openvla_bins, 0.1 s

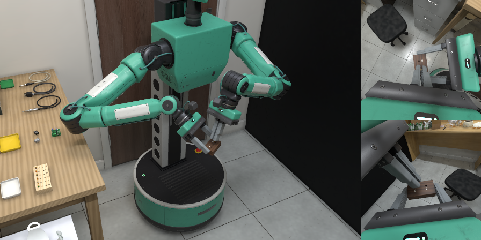R 110 89 1271, 72 69 -2, -49 48 -73, 70. L 124 61 1255, -30 90 32, -68 -43 59, 4. Camera 906, 3 -82 -57

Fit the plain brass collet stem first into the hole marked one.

128 128 128 128 128 128 138 128 128 129 128 128 128 1
